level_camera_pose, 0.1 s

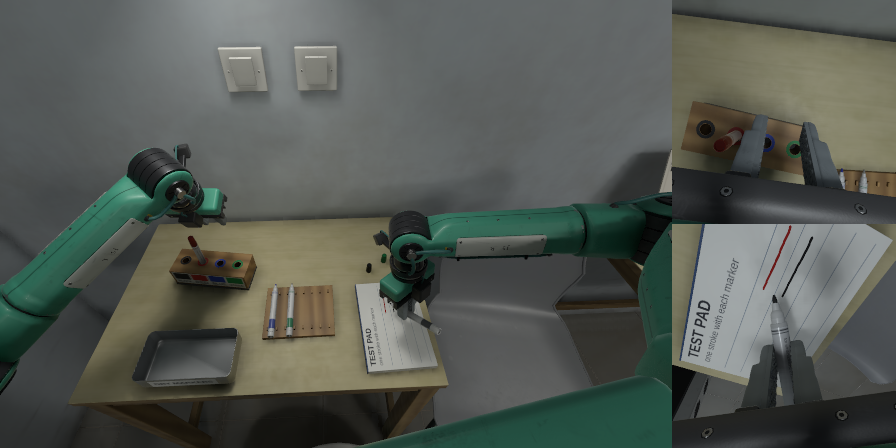R 152 593 312, 11 98 -15, 78 1 63, 13. L -278 480 477, 1 90 43, 100 0 -3, 30. Base. Head -11 46. Camera 1416, 0 72 69, 100 0 0
R538648328511598485578501563013 L431620369501590543600500497030 B500500500 E500500

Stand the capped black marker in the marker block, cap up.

R536646331506599492576501565000
